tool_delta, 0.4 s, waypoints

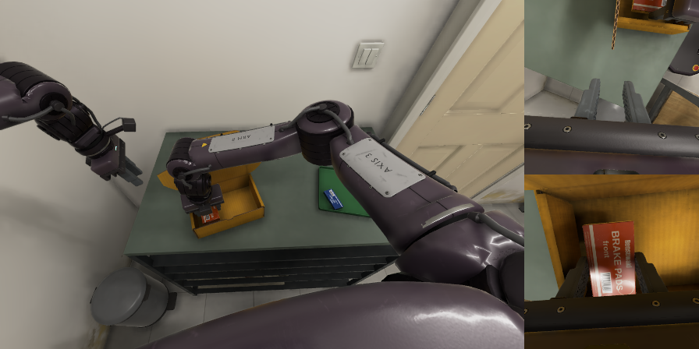R -174 618 331, -5 99 16, 94 -1 34, 54. L -346 466 352, 19 98 7, 37 -1 -93, 28. Base. Head -16 52. Camera 671, 0 79 61, 100 0 0

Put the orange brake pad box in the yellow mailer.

R494502535500501500515 L502498497500500504500 B500500500
